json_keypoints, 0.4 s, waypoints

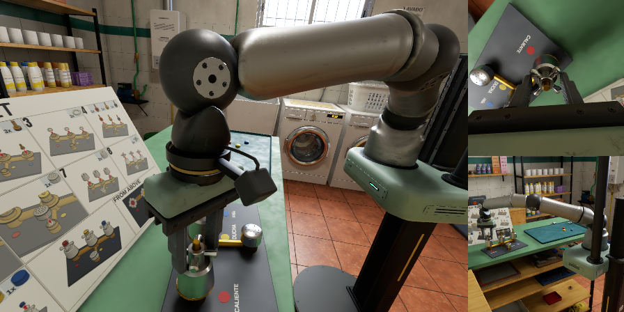R 605 430 973, 0 0 -100, 70 71 0, 44. Base. Camera 578 654 1210, -5 -92 -39, -100 2 8
{"arm": {"points": [604.7, 429.4, 1092.5, 582.4, 407.0, 972.5, 627.1, 452.2, 972.6]}, "base": [0.0, 0.0, 0.000]}

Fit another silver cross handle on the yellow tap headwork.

{"arm": {"points": [608.2, 408.0, 1141.4, 573.6, 377.1, 1021.4, 642.5, 439.0, 1021.4]}, "base": [-0.2, 0.0, 0.000]}
